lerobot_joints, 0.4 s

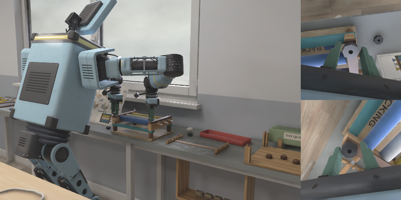R joints 119 61 -118 123 82 -71 106, 388 -288 894, 0 0 -100, 68 73 0, 39. L joints 107 11 -103 104 -95 79 -106, 385 -8 893, -1 3 -100, 33 94 2, 39. Torso joints 457. Base. Camera -989 -1291 1274, 80 58 -16, 59 -81 1
{"right_j1.pos": 118.7, "right_j2.pos": 61.0, "right_j3.pos": -118.1, "right_j4.pos": 123.3, "right_j5.pos": 82.1, "right_j6.pos": -70.6, "right_j7.pos": 105.6, "right_grip.pos": 35, "left_j1.pos": 107.4, "left_j2.pos": 10.8, "left_j3.pos": -103.4, "left_j4.pos": 103.7, "left_j5.pos": -95.4, "left_j6.pos": 78.8, "left_j7.pos": -105.6, "left_grip.pos": 35, "t1.pos": 457.4, "forward.pos": 0.0, "left.pos": 0.0, "turn_left.pos": 0.0}

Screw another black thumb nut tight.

{"right_j1.pos": 119.1, "right_j2.pos": 60.6, "right_j3.pos": -119.1, "right_j4.pos": 123.2, "right_j5.pos": 81.9, "right_j6.pos": -70.1, "right_j7.pos": 57.5, "right_grip.pos": 35, "left_j1.pos": 106.0, "left_j2.pos": 11.3, "left_j3.pos": -102.2, "left_j4.pos": 103.7, "left_j5.pos": -96.3, "left_j6.pos": 79.6, "left_j7.pos": -57.8, "left_grip.pos": 35, "t1.pos": 458.3, "forward.pos": 0.0, "left.pos": -0.1, "turn_left.pos": 0.0}
